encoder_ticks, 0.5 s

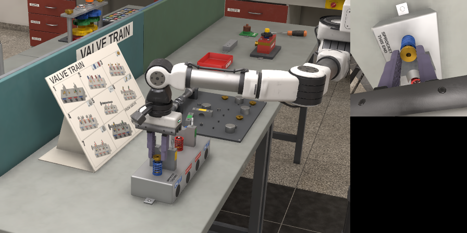R joints -88 92 88 75 -92 -93 104, 631 470 978, 0 0 -100, 100 -3 0, 25. Torso joints 690. Base. Camera 146 1753 1671, 30 -87 -39, -94 -34 3
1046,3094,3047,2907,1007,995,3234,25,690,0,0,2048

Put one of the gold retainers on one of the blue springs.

1045,3083,3052,2908,1017,1003,3235,0,690,0,0,2048
